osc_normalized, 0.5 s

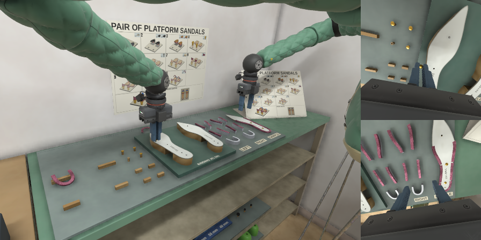R 571 -324 132, 0 1 -100, -19 -98 -1, 58. L 687 158 93, 0 1 -100, -19 -98 -1, 9. Camera 172 621 441, 61 -70 -37, -74 -67 4

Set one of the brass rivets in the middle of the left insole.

[-0.002, 0.002, 0.002, 0.000, 0.000, 0.000, -0.06, -0.119, -0.218, -0.049, -0.007, 0.004, 0.001, 1.00]
